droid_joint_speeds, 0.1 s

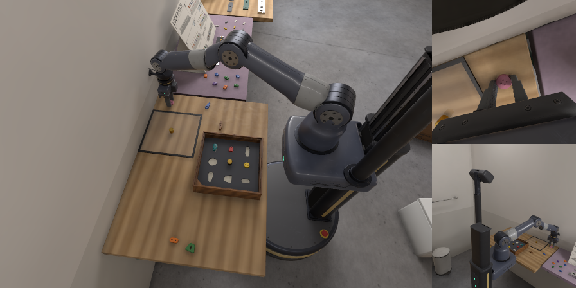R joints 18 79 31 0 70 -15, 687 -200 14, 0 0 -100, -5 -100 0, 31. Torso joints 525. Base. Camera 382 596 871, 6 -56 -83, -99 -12 1

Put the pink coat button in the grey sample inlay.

[-0.01, -0.19, 0.09, 0.00, 0.10, 0.01, 0.78, 0.001, 0.000, 0.000, 0.00]
